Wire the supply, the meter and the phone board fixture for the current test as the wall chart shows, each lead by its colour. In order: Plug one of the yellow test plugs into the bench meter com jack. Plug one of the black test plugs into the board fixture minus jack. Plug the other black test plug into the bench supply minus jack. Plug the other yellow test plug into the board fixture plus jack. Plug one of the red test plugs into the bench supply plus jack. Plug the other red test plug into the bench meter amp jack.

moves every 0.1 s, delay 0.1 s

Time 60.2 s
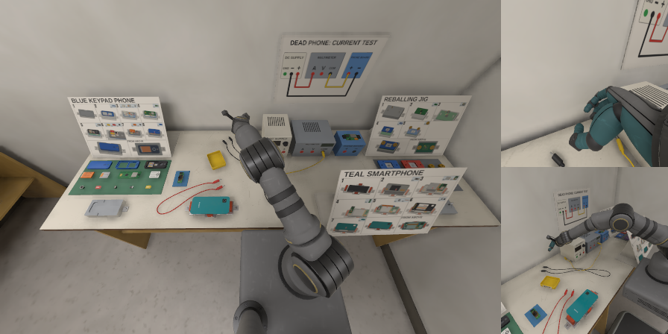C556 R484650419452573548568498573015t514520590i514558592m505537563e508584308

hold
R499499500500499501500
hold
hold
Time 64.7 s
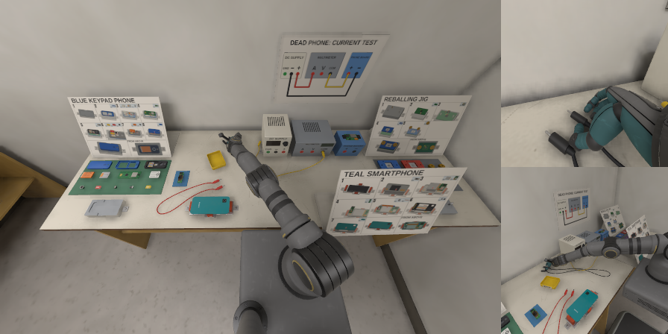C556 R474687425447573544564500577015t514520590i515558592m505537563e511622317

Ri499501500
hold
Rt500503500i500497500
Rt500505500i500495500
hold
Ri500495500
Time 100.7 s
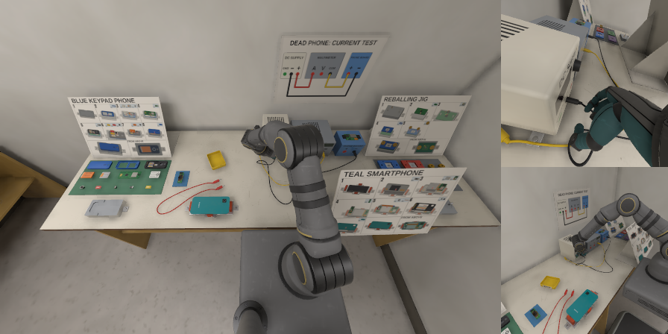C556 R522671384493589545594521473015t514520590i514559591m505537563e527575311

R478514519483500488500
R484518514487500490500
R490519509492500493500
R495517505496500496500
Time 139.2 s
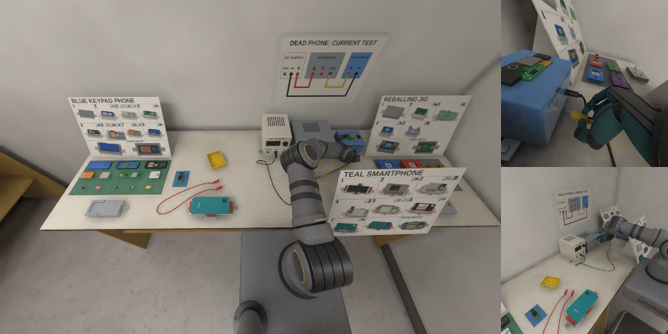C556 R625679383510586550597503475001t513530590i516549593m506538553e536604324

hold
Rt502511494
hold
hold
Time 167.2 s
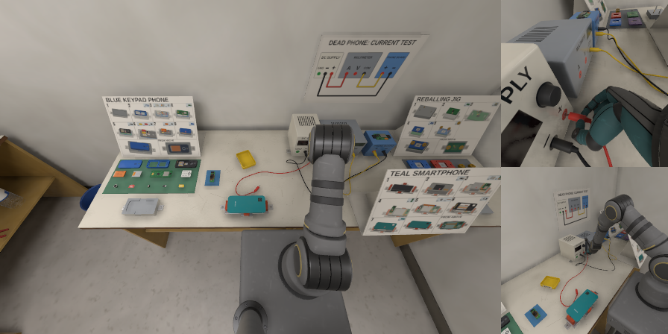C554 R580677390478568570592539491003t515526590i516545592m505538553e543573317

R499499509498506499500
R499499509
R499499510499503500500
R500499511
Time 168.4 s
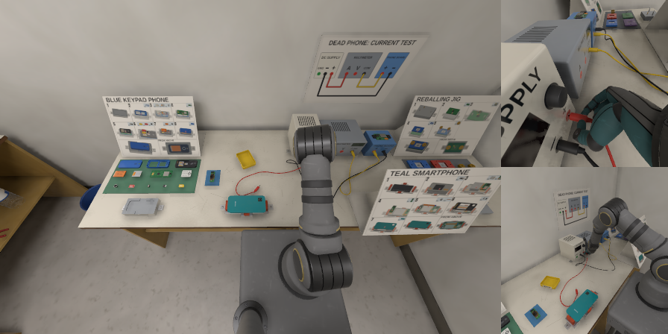C554 R580677392481569569592538487002t513527590i516546592m505538553e535576320

R501500505500500500500t504519488i505480484
hold
hold
R500500504500501500500
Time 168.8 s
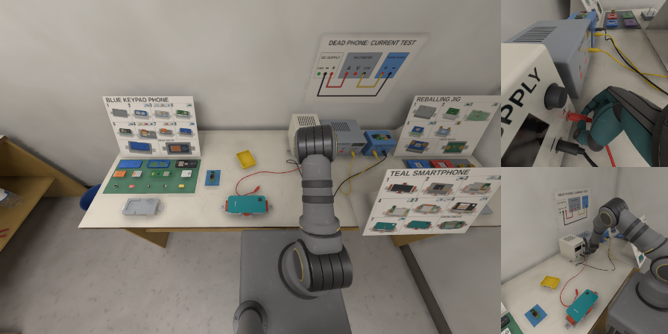C555 R583674394480569569592538489002t513527590i516546592m505538553e540574320

R500500503499502501500
R500500504499502503500
R500500507499502506500
R500501508499501509500
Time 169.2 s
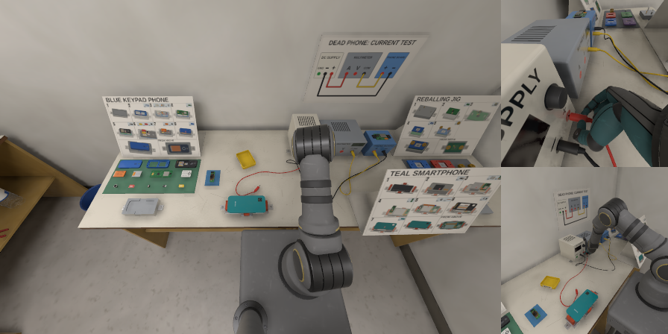C554 R580677392481570569591539485002t513527590i516546592m505538553e535576319

R500501510500501510500
R500501510500500511500
R500500509500500511500
R501500503
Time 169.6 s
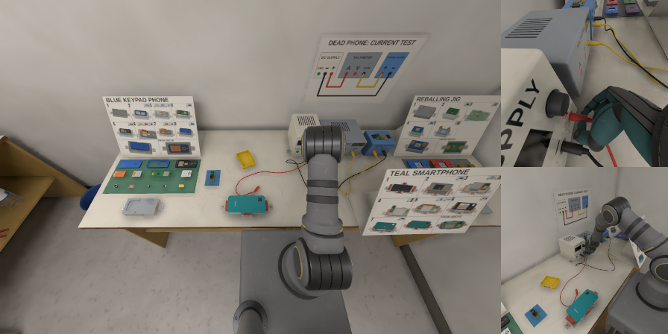C555 R582674395473567569586548486002t513527590i516546592m505538553e544573320

R502500500500499505500
R502501498
hold
R501500499500500500500
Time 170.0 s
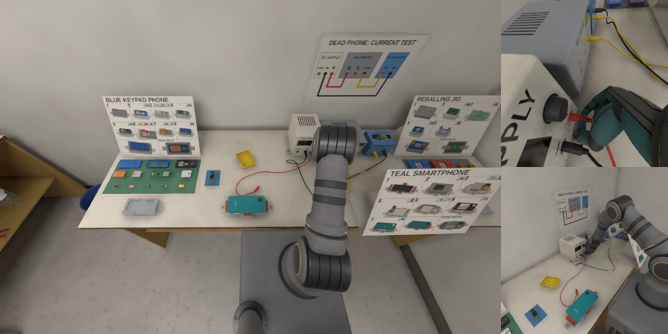C554 R580677393470566569583553485002t513527591i516545592m505538553e545574317

R501500501
hold
hold
hold
Rt502511494i503489493
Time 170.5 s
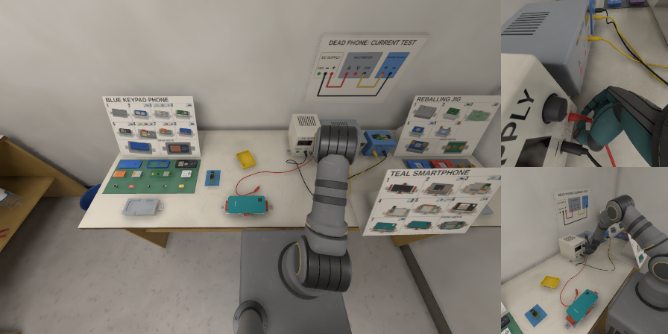C554 R580677393470566569583553485002t513527591i516545592m505538553e546574317

Rt501500500i500499500
Rt500499500i500501500
Rt500498500i500501500
Rt500498499i500502499
Rt501497500i500502500
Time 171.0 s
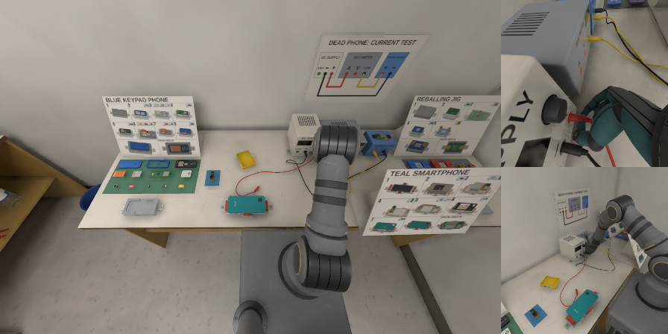C554 R580677393471566569583553485005t513525591i515547593m505538553e546574317

R500500501t501495500i499508499m500499503
Rt501497500i499507499m500500505
Rt501501500i499504499m500500505
Rt501504500m500500505
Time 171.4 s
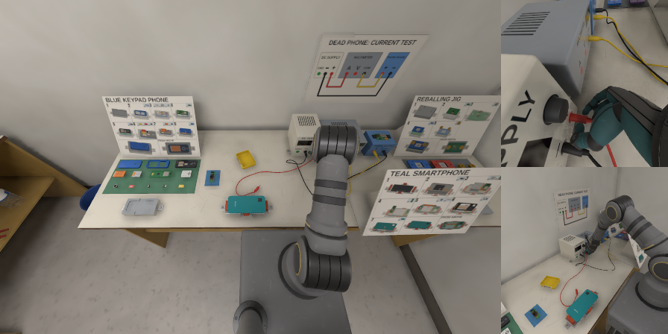C554 R580677393471566569583553485012t514521591i515553592m505538555e545574317

Rm500499504
Rm500500502
Rm500500503
Rm500500503
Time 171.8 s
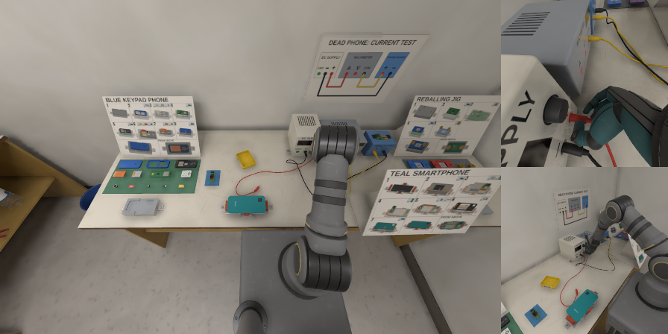C554 R580677393471566569583553485009t514525591i515554591m505537560e545574317

hold
Rm500500504
Rm500500504
R500500498t499495500i499504500
R500499494m500500503
R498496484
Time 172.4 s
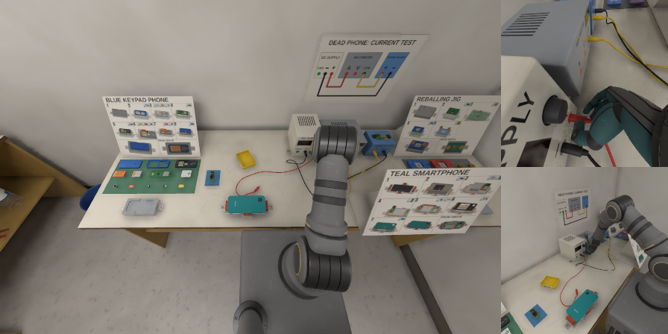C554 R580677393471566569583553485009t514524591i514555591m505536563e546574317

R494491471499500499500t500498500
R484487459496501498500i500501500m500500499
R472484453492502495500m500500498
R460485453489503494500
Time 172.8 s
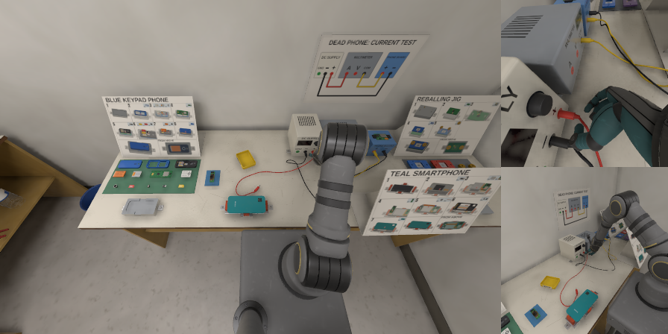C554 R578675385471567569584552484015t514520591i514558592m505536565e546569313

R454486458488503492500
R450487463487504492500m500500499
R446488466487504491500e395520465
R441488469487504490500e401528455
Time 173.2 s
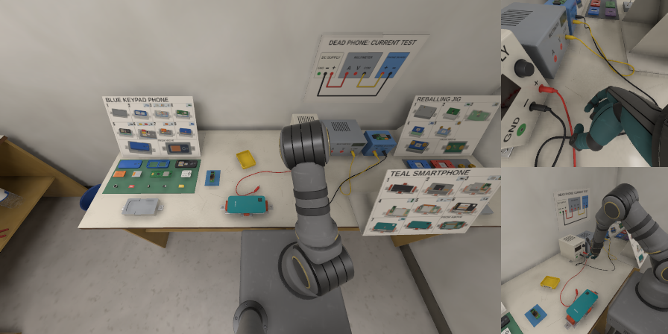C554 R565672371478577560587544476015t514520591i514559592m505536563e521565308

R438489469487504489500e412533447
R437491470486505489500e426535444
R436493470486505489500
R436495471486505489500
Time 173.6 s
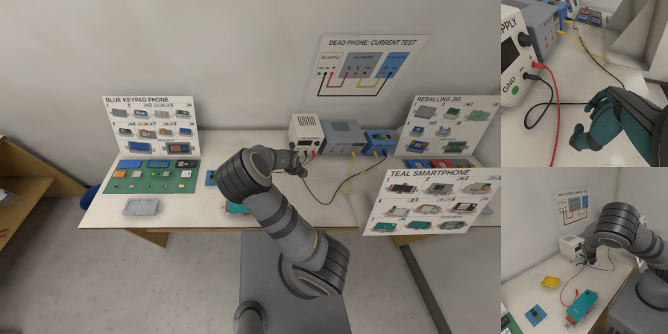C554 R547669361488586549589531467015t514520591i514559592m505537562e493574294

R435497471485504489500
R435499471485504489500
R435501472485504490500
R437504473487504491500
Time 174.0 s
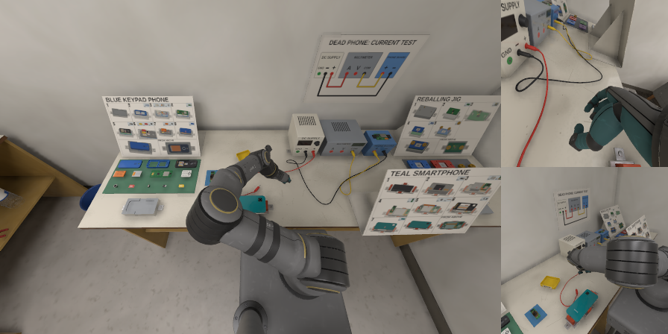C554 R528668351500594535590515459015t514520591i514559592m505537562e480583279

R443508477489503493500
R453511481492502495500
R467514488495501497500
R479515493
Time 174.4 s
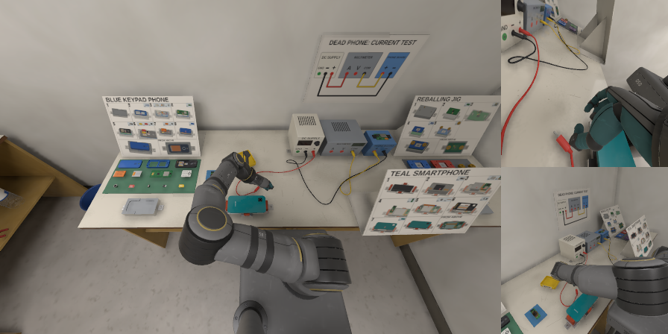C554 R510670343509597524589502455015t514520591i514559592m505537562e477588273

R490512498
R496508501
R499505501
hold
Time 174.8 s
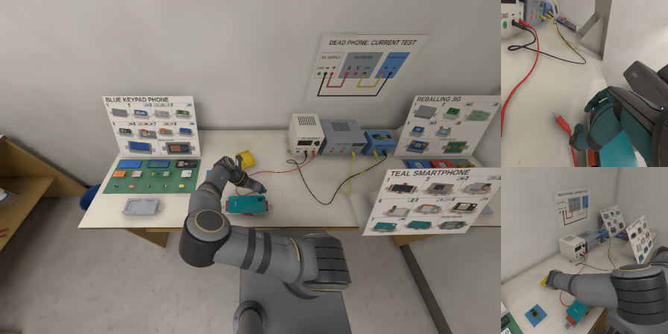C554 R505674342511597522589500455015t514520591i514559592m505537562e476591273

hold
hold
R502502505
R503506509
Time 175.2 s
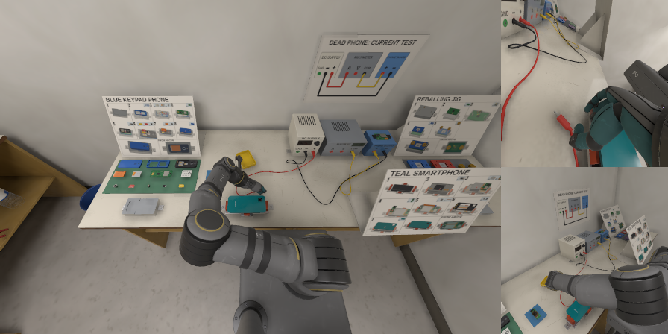C554 R505675342511597522589500455015t514520591i514559592m505537562e476592273

R503514511500501500500
R503521510500502500500
R502524506
R501523503
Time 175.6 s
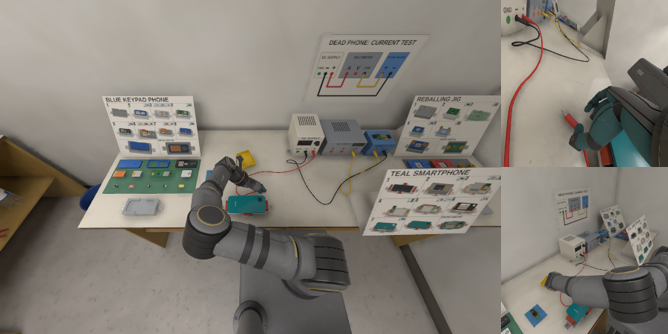C554 R505679345511597521589500454015t514520591i514559592m505537562e475595276

R501518501500501500500
R501513500
hold
hold
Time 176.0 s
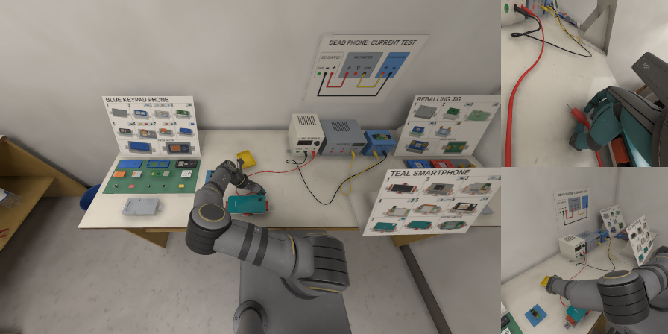C554 R505685345512597521588500453015t514520591i514559592m505537562e475599279

hold
Rt500503500i500497500
Rt500505500i500495500
hold
Ri500495500
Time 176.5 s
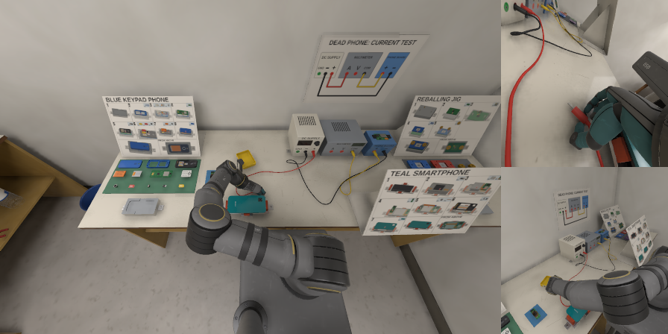C554 R505685345511597521588500453011t514522590i514556591m505536562e475599279

Rt500502500i500495500
hold
Rt500502500i500495500
Rt500503500i500495500
